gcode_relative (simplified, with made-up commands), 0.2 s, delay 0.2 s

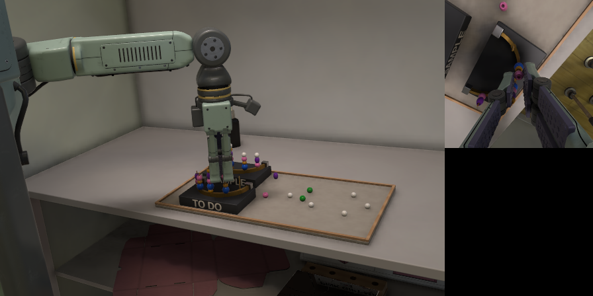R 701 -128 85, 0 0 -100, -93 -36 0, 12. Base. Camera -147 -409 431, 90 29 -32, 28 -96 -8

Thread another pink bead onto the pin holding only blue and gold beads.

G91 G1 X-0.2 Y0.7 Z-1.8 A0.0 B0.0 C0.0 S27.2
